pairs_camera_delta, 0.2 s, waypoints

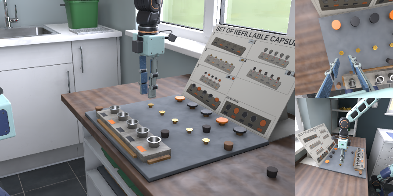R 2 -28 1089, 0 94 33, 56 28 -78, 36. Camera 424, 0 -94 -34

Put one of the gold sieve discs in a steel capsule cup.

position x=+10 y=+20 z=+22 rotation rx=+0.3 ry=-0.2 rz=-0.5
